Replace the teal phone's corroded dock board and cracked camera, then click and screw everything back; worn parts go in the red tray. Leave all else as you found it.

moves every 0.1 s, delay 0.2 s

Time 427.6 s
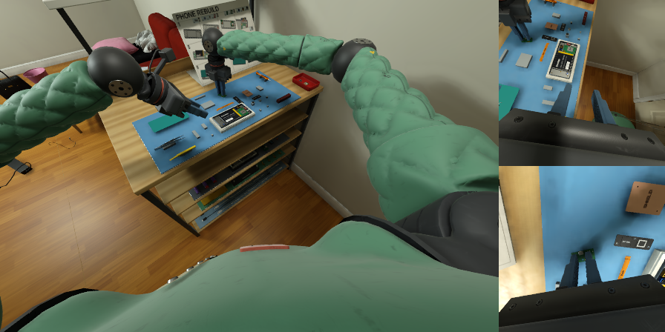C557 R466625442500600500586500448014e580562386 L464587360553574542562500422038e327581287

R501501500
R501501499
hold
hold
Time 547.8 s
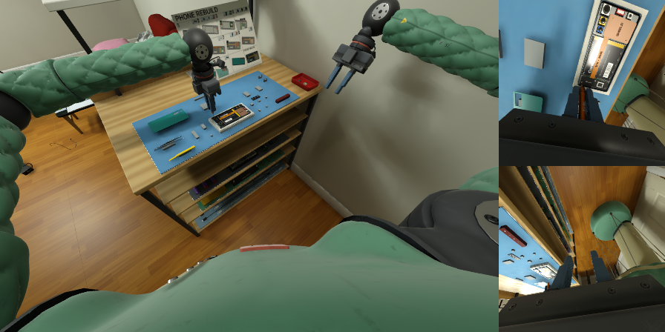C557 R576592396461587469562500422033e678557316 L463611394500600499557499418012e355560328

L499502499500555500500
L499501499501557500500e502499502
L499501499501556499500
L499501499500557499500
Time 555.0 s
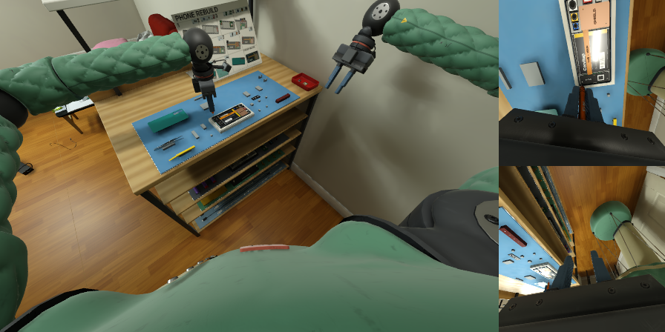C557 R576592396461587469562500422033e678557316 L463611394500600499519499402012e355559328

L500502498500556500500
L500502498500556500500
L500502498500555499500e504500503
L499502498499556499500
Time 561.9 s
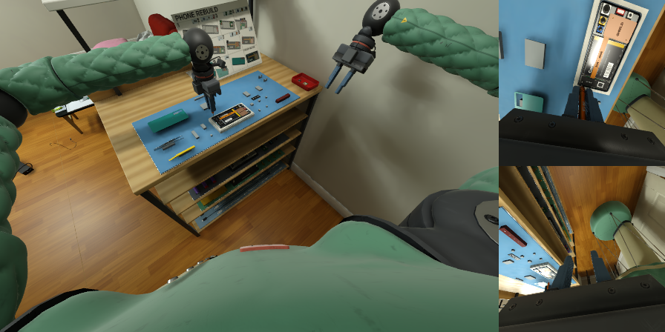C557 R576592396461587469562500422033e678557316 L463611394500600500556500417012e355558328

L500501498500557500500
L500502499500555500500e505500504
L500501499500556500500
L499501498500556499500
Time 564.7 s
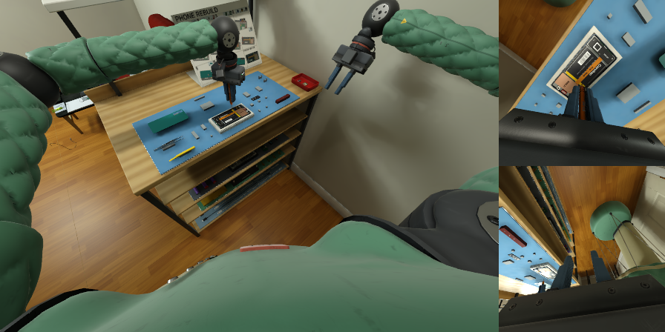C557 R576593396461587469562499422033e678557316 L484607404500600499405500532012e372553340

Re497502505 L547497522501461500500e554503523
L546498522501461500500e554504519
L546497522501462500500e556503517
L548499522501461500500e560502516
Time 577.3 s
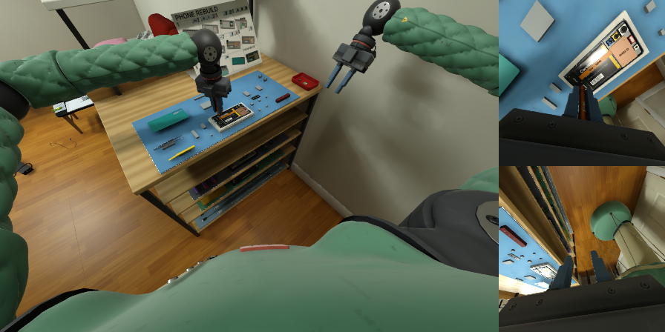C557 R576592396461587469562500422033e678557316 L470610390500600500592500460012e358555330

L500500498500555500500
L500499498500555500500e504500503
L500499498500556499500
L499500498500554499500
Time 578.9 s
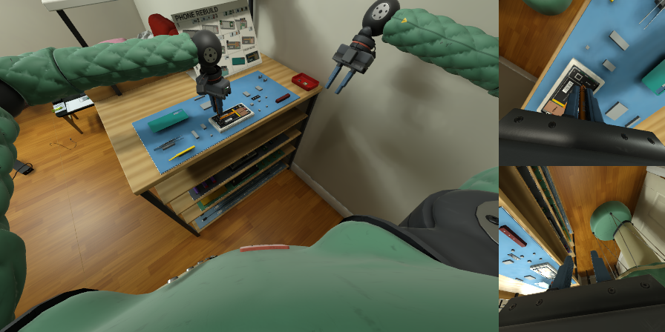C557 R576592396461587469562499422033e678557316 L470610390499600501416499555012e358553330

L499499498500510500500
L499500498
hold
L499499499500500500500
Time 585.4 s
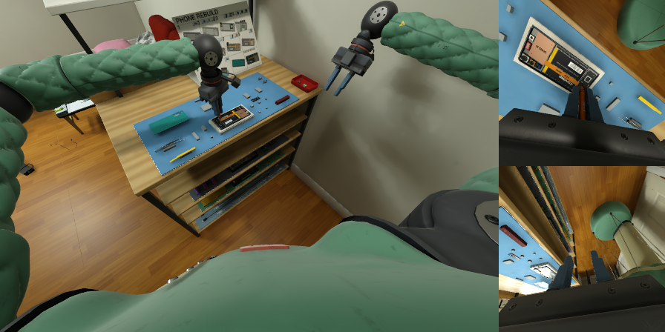C557 R576594396461587469562500422033e678557316 L470613390499600500443500418012e358557330

L499500499500556500500
L499500498500556500500
L499500498500556500500e504499503
L499500499500555500500
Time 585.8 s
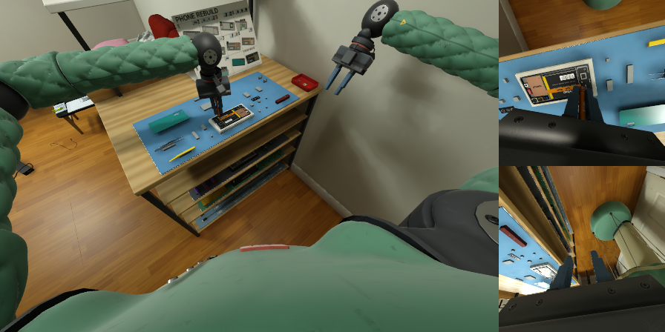C557 R576593396461587469562500422033e678557316 L470612390500600500401500487012e358555330

L499500499500555500500
L499500499500552500500e504500503
L499500499500539500500
L499500498500524500500
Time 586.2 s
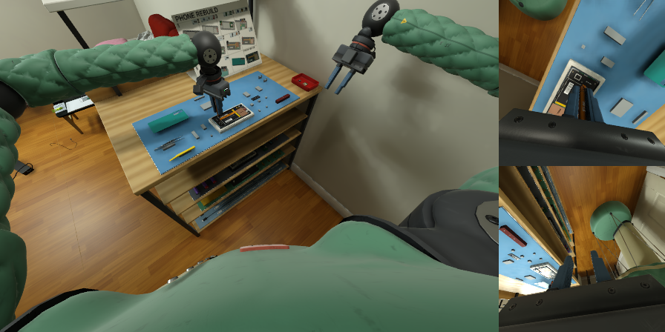C557 R576592396461587469562500422033e678557316 L470611390500600500423500564012e358554330

L499500498500511500500
hold
hold
L499499499500495500500
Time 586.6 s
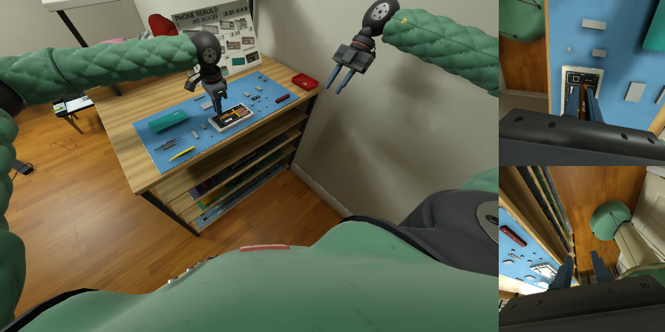C557 R576592396461587469562500422033e678557316 L470611390500600501447500585012e358553330

L499497499500488500500
L499497499500471500500
L499497498500454500500e504501503
L500498498500447500500
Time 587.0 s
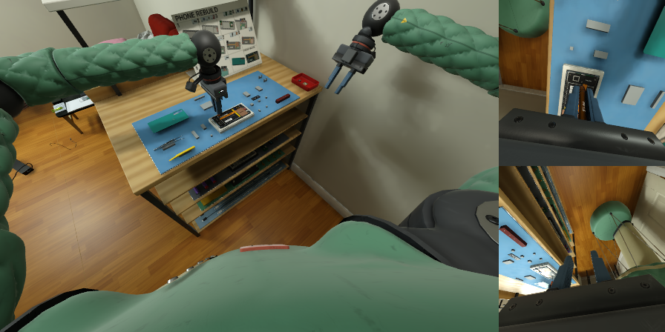C557 R576592396461587469562500422033e678557316 L470611390500600500436500577012e358553330

L500498499500446500500
L499499499500444500500e504504503
L499499499500444500500
L500498499500446500500
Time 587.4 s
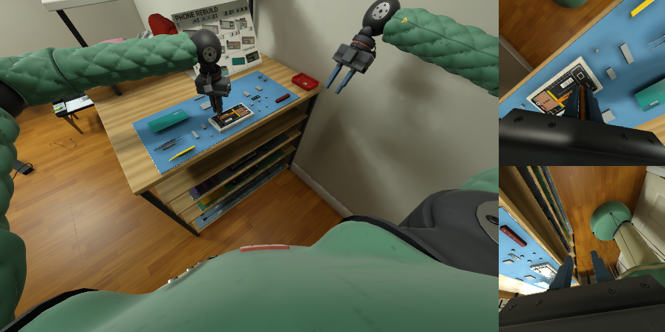C557 R576592396461587469562500422033e678557316 L470610390500600500400500508012e358553330

L500499498500446500500e504504503
L500499499500444500500
L499498499500445500500e504502503
L499499499500444500500
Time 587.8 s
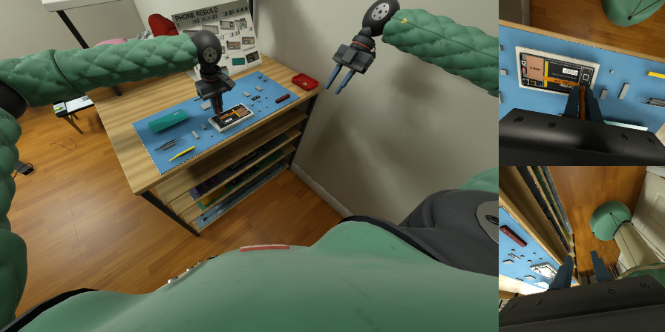C557 R576592396461587469562500422033e678557316 L470611390500600500426500432012e358554330

L500498499500445500500
L500498499500445500500e504503503
L499498499500445500500
L499499499500446500500
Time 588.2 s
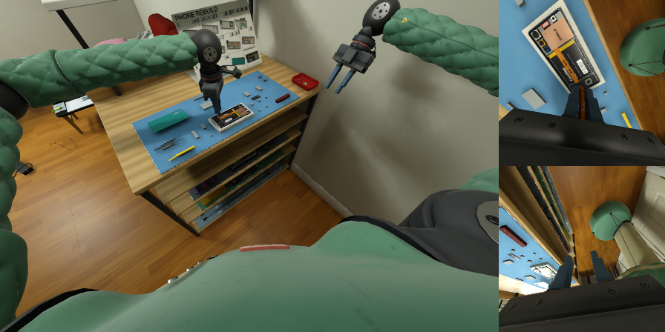C557 R576592396461587469562500422033e678557316 L470610390500600500502500400012e358555330

L499500498500444500500e503506502
L499498499501445500500
L499498499501444500500e504502503
L500499499500445500500
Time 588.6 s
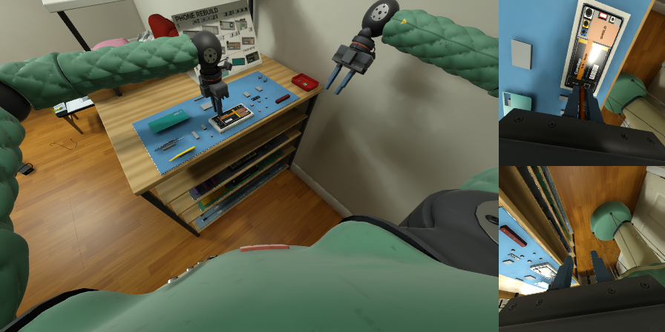C557 R576593396461587469562500422033e678557316 L470611390500600500574500433012e358557330

L500498499500445499500
L499497499500444499500e503502502
L498499498500444500500
L499498498500445500500
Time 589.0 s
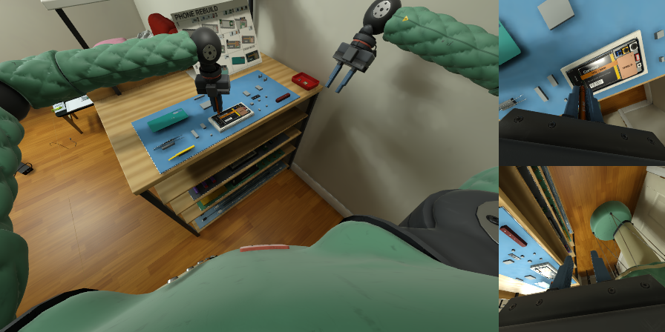C557 R576591396461587469562500422033e678557316 L470610390500600500600500510012e358556330

L500500498500445500500
L499499499500444500500e503504502
L499498499501444500500
L500498499501445500500
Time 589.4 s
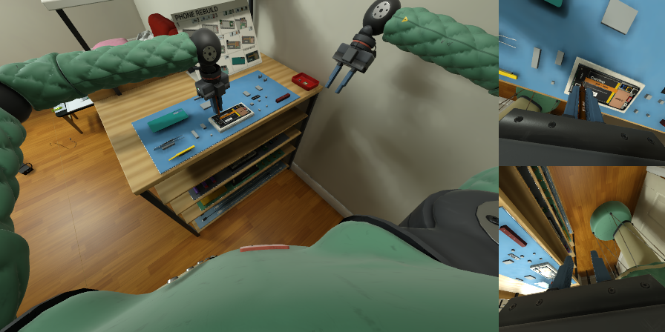C557 R576592396461587469562500422033e678557316 L470610390500600500560500580012e358557330

L500500499500448500500e504505503
L499499499500463500500
L499498499500482500500
L500498499500493500500
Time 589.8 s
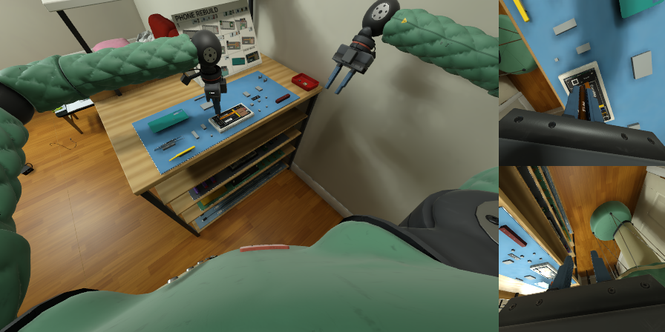C557 R576592396461587469562500422033e678557316 L469610390500600500487500599012e358558330

hold
hold
hold
L499500498500501500500
L499502498500506499500
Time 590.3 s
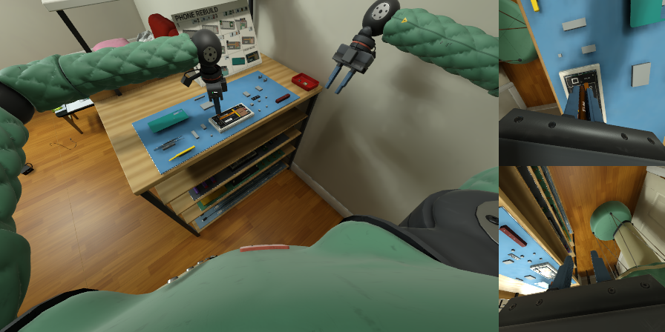C557 R576592396461587469562500422033e678557316 L470610390500600500477500597012e358558330

L499501499500524499500
L499501499500544500500e504499503
L500501499501554500500
L500501499500555500500
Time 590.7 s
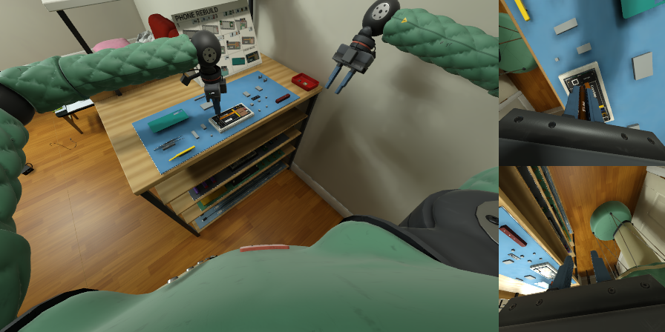C557 R576592396461587469562500422033e678557316 L469611390500600500501500600012e358559330

L499501499500557500500e504500503
L499501499500557500500
L499501499500557500500
L499501499500555500500e504500503
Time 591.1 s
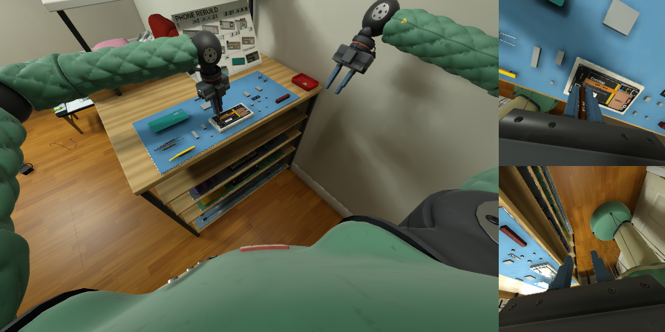C557 R576592396461587469562500422033e678557316 L470611390500600500575500566012e358557330

L499501499500555500500
L500501498500557500500
L500501498500557500500e504500503
L499501498499556500500
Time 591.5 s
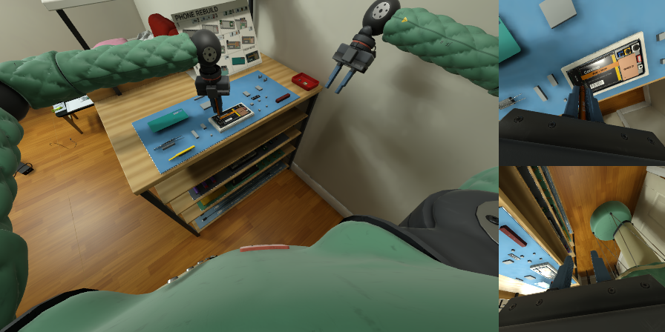C557 R576592396461587469562500422033e678557316 L470610390500600500600500490012e358555330

L499501498499555500500
L499501498500556500500e504500503
L499501498500556500500
L499501498500557501500
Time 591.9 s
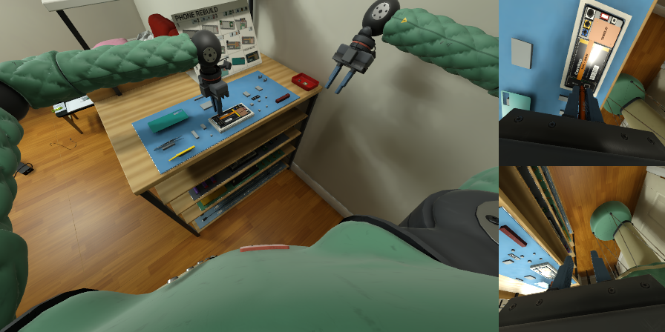C557 R576592396461587469562500422033e678557316 L470611390500600500561500420012e358555330

L499500498500557501500
L499500498500555500500e504499503
Re497500505 L499501499499556500500
L499500499500557501500
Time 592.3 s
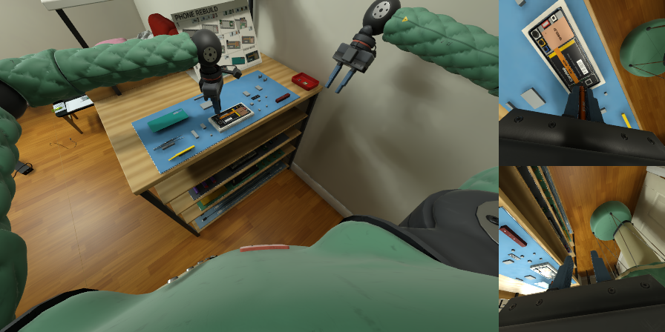C557 R576591396461587469562500422033e678557316 L470610390500600500482500402012e358554330

L499500498500556501500
L499500498500556500500
L499500498499555500500
L499500498500556500500e503502502
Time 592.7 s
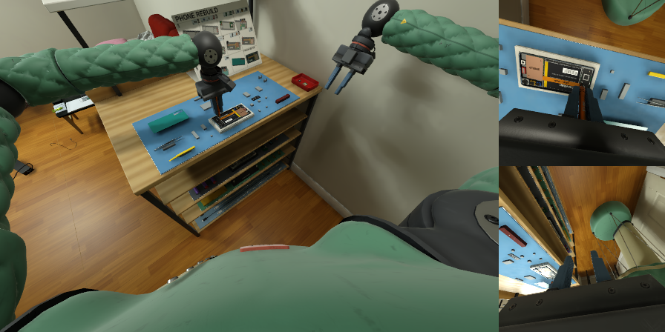C557 R576593396461587469562500422033e678557316 L470611390499600500415500447012e358553330

L499500498500556500500
L499500498500557500500
L499500499500555500500e504501503
L499500499499552500500
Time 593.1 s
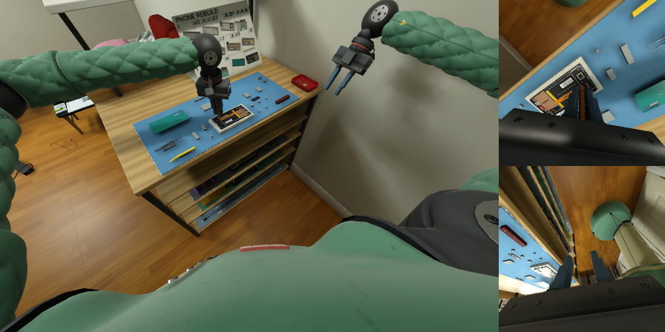C557 R576593396461587469562500422033e678557316 L470612390500600501404499528012e358554330

L499500499499539500500
L499500499500524500500
L499500498500511500500
hold
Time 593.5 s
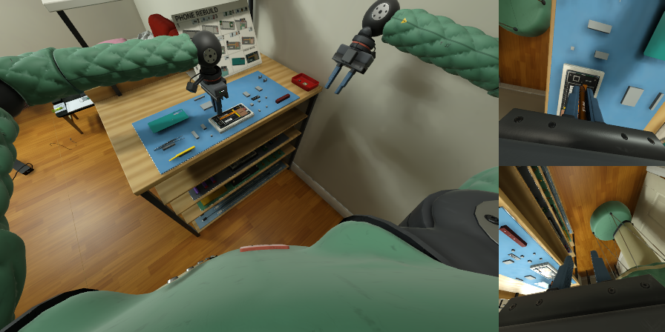C557 R576592396461587469562500422033e678557316 L470611390500600500441500581012e358553330

hold
L499499499500496500500
L499497499500489500500
L499497499500471500500e504501503
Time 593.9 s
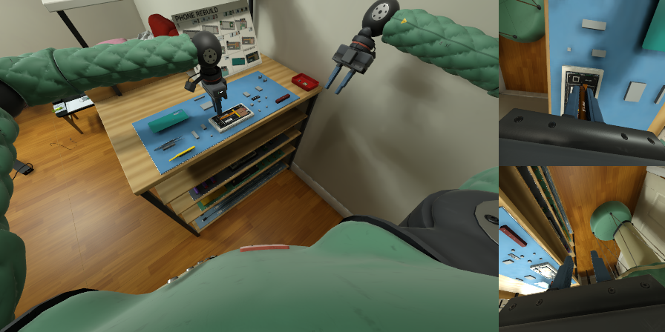C557 R576592396461587469562500422033e678557316 L470611390500600501446499584012e358553330

L499497498500453500500
L500498498500447500500e504502503
L500499499500445500500
L499498499501445500500e504502503
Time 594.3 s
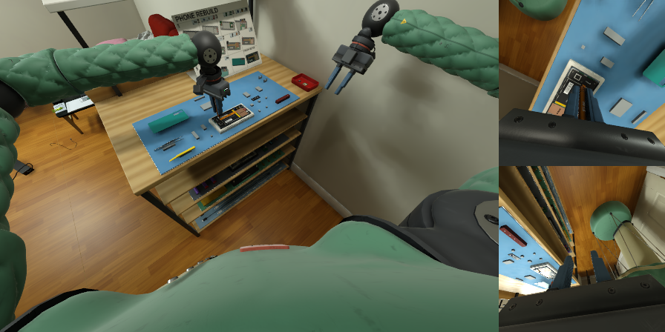C557 R576593396461587469562500422033e678557316 L469611390500600500412500547012e358553330

L499499498501445500500
L500498499500445500500e504504503
L500498499500445499500
L499499499500445499500e504501503
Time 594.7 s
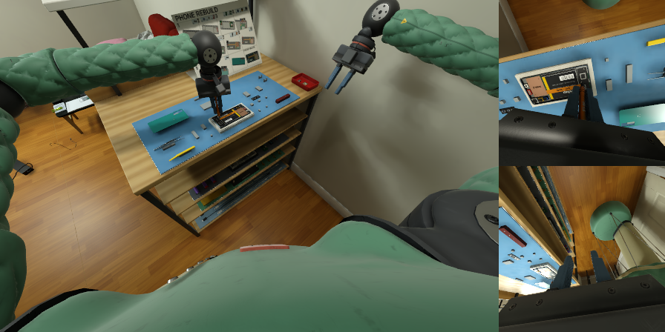C557 R576592396461587469562500422033e678557316 L470611390499600501405500467012e358553330

L499500499500445500500
L499497499500445500500
L500497499500444500500
L499499499500444500500e504503503
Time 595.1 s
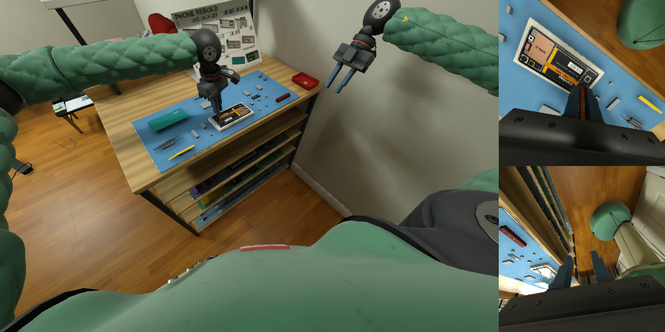C557 R576591396461587469562500422033e678557316 L470609390500600500460500408012e358552330

L499499499500445500500
L500498499501445500500
L500499498500444500500e504504503
L500499499500445500500
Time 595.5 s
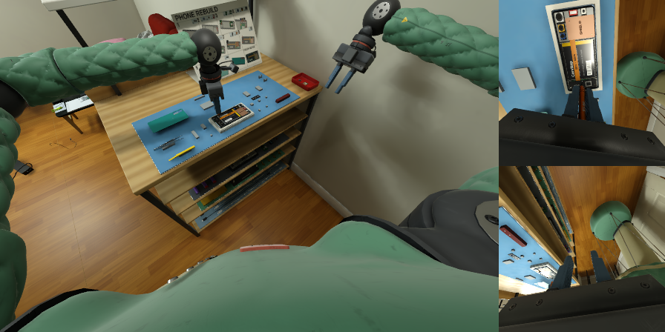C557 R576592396461587469562500422033e678557316 L469610390499600500541500409012e358553330

L499499499500446500500
L499499499501445499500e503504502
L499498499501444499500
L499498498500444500500
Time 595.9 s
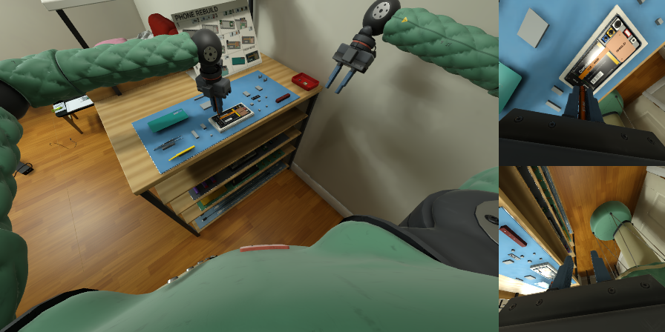C557 R576592396461587469562500422033e678557316 L470610390499600500595501468012e358555330

L499499498500445500500e503505502
L499499499500444500500
L499498499500446500500e504503503
L500500499500444500500
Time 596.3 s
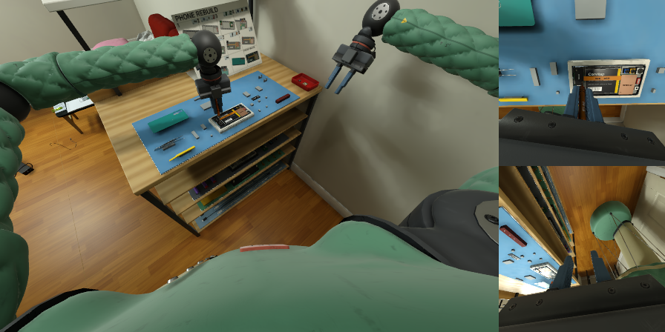C557 R576593396461587469562500422033e678558316 L469611390500600500587500549012e358557330

L500498499501445500500
L499497499501445500500e503503502
L499498498501448500500
L499498498500463500500
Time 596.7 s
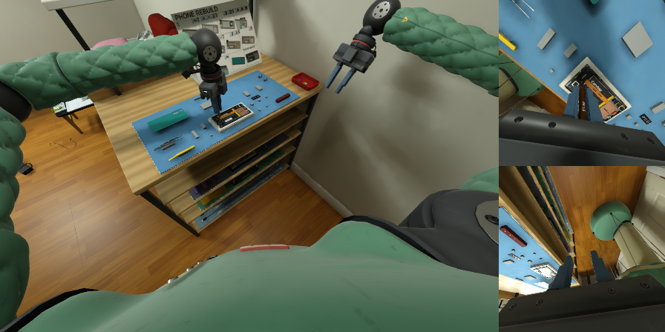C557 R576592396461587469562500422033e678557316 L469610390500600500523500597012e358557330

L500500499500482499500
L500499500
hold
L499498498500500500500
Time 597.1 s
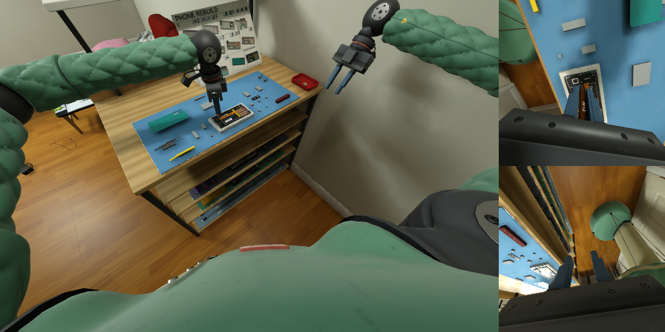C557 R576592396461587469562500422033e678557316 L470611390500600500477500597012e358558330

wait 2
L499500499
L500502499500505500500
L500502499500525500500e504501503
L500501499501545500500
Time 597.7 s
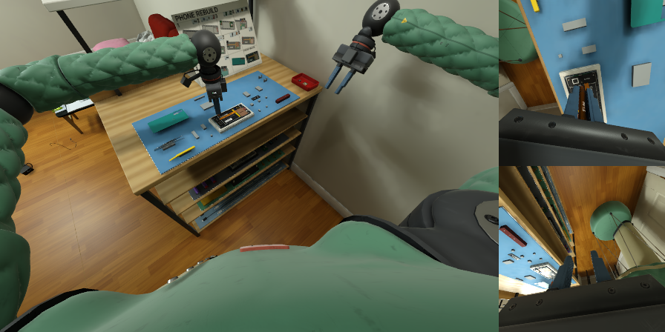C557 R576592396461587469562500422033e678557316 L469611390500600500477500597012e358558330

L500501499500553500500e502499502
L500501499500556500500
L500501499500555500500
L500501499500555500500e504501503
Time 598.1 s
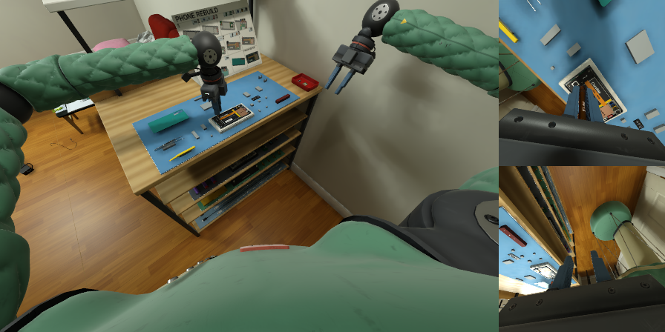C557 R576592396461587469562500422033e678557316 L470611390500600500532500595012e358557330

L500501499500555499500
L500501499500556499500e503502502
L500501499500557500500
L500501498500556500500
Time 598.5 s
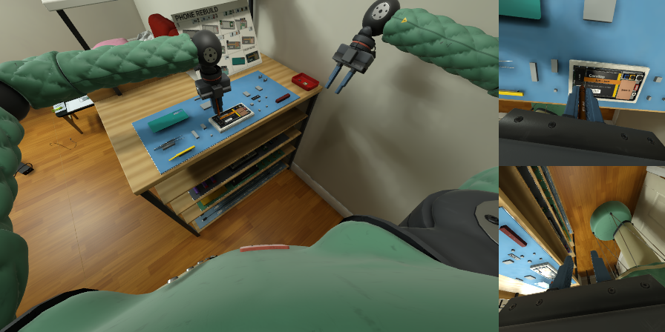C557 R576592396461587469562500422033e678557316 L470611390500600500591500542012e358556330

L500501498500555500500e504500503
L500501498500556500500
L499501498499557500500
L499501498499557500500e504500503
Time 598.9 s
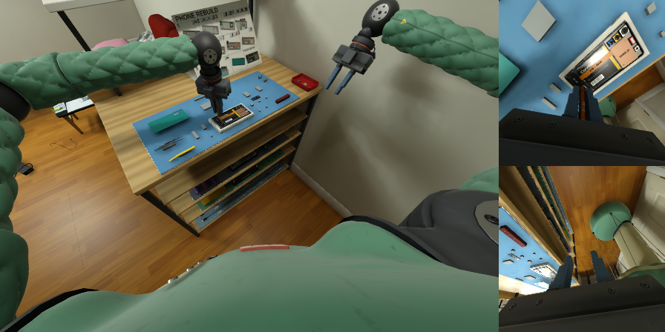C557 R576592396461587469562500422033e678557316 L470611390500600501592500461012e358555330

L499501498500555500500
L499501498500555500500
L499501498500556501500e504503503
L499501498500555501500
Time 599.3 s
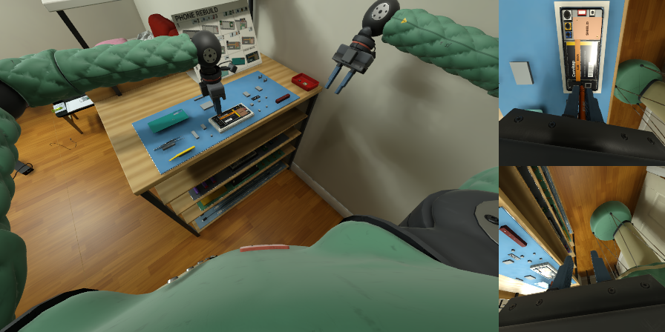C557 R576592396461587469562500422033e678557316 L470611390500600501533500406012e358554330

L499501498500555501500e504501503
L499501498499555500500
L499501498499557500500e504501503
L499501498500556501500
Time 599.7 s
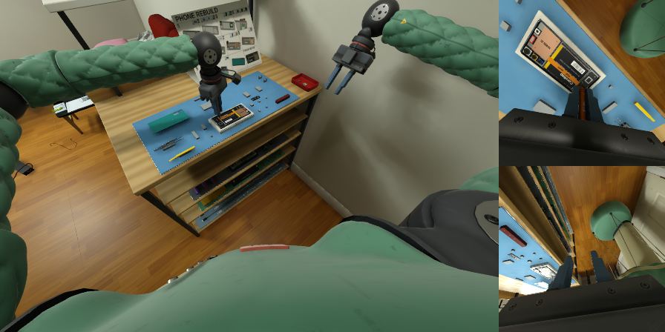C557 R576593396461587469562500422033e678557316 L470611390500600501453501412012e358554330

L499501498500556501500
L499501498500555500500e504500503
L498501498500555500500
L498501498500555501500
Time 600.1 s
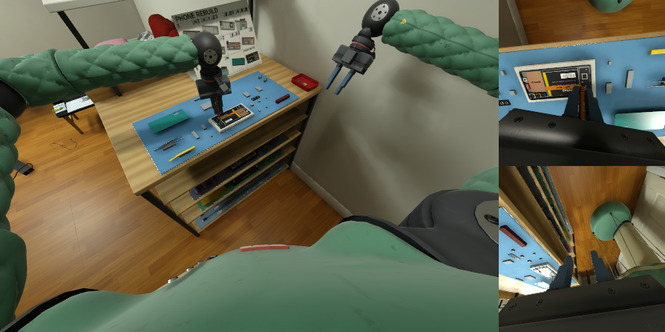C557 R576593396461587469562500422033e678557316 L470611390500600501403500476012e358554330

L498501498500556501500e504500503
L499501499500553501500
L499501499500539500500
L499500499500523500500
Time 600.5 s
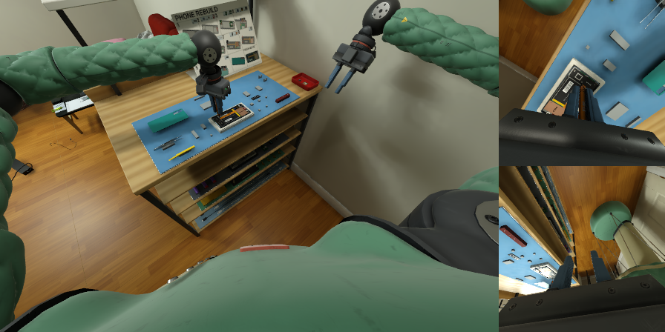C557 R576592396461587469562500422033e678557316 L470611390500600501417500555012e358552330

L499500499500512500500
hold
hold
L499499498500496500500
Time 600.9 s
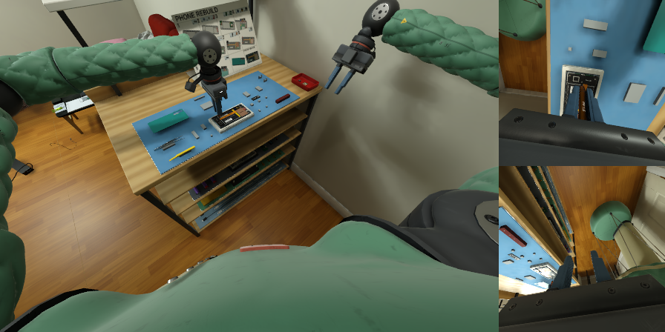C557 R576592396461587469562500422033e678557316 L470611390500600500446500584012e358552330

L499497498500489500500
L499497499500472500500
L499497499500454500500e504501503
L500498498500445500500
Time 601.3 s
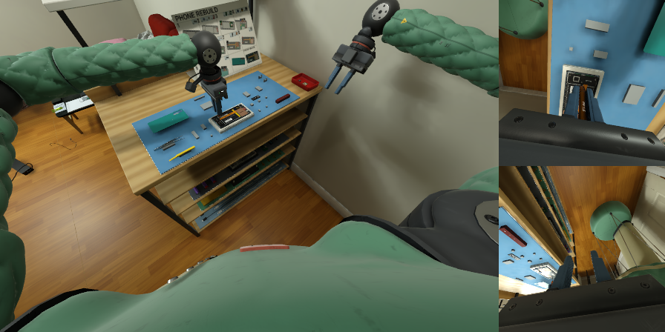C557 R576592396461587469562500422033e678557316 L470611390500600500440500580012e358552330

L500498498500445500500e503500503
Re497503506 L499499499500446500500
L499498500500445500500
L500498499500445500500
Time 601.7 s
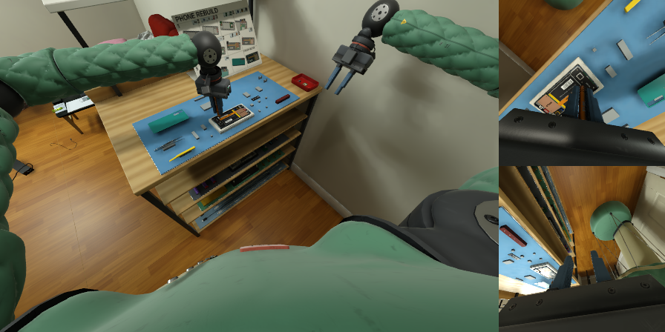C557 R576592396461587469562500422033e678557316 L470611390500600500402500518012e358552330

L500500498500445500500
L499498499500446500500e504503503
L499498499500444500500
L499499499500445500500
